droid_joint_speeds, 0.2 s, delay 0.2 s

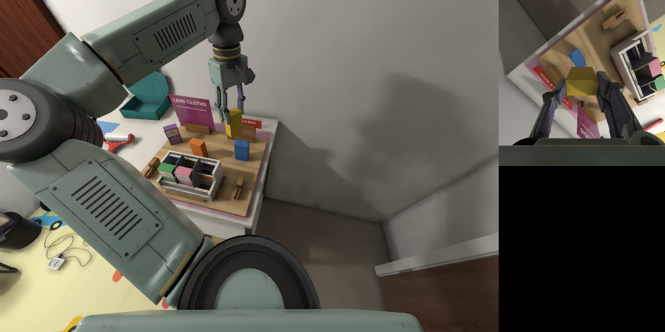R joints -62 116 72 98 61 102 95, 677 48 212, 0 0 -100, -67 75 0, 49. Torso joints 577. Base. Camera 232 0 501, 63 0 -78, 0 -100 0

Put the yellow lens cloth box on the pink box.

[-0.29, -0.06, -0.12, 0.17, 0.00, 0.02, -1.08, 0.60, -0.001, 0.000, 0.000, 0.00]
